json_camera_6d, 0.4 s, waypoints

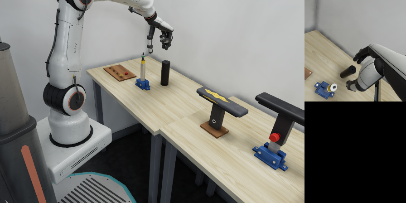R 32 -303 1327, -4 84 54, 75 -33 57, 85, tips 21 15 177, 33 122 178, 9 122 178, -14 57 94, -30 56 84. Base. Camera 1424, 4 -85 -53
{"arm": {"position": [0.032, -0.303, 1.327], "rotation": [-0.659, -0.423, 0.622, 0.751, -0.330, 0.571], "gripper": 0.085, "thumb": [0.021, 0.015, 0.177], "index": [0.033, 0.122, 0.178], "middle": [0.009, 0.122, 0.178], "ring": [-0.014, 0.057, 0.094], "little": [-0.030, 0.056, 0.084]}, "base": [0.000, 0.000, 0.000]}

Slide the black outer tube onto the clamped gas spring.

{"arm": {"position": [0.082, -0.275, 1.364], "rotation": [-0.659, -0.424, 0.621, 0.751, -0.324, 0.576], "gripper": 0.070, "thumb": [0.021, 0.022, 0.176], "index": [0.033, 0.112, 0.178], "middle": [0.009, 0.112, 0.178], "ring": [-0.014, 0.057, 0.094], "little": [-0.030, 0.055, 0.084]}, "base": [0.000, 0.000, 0.000]}
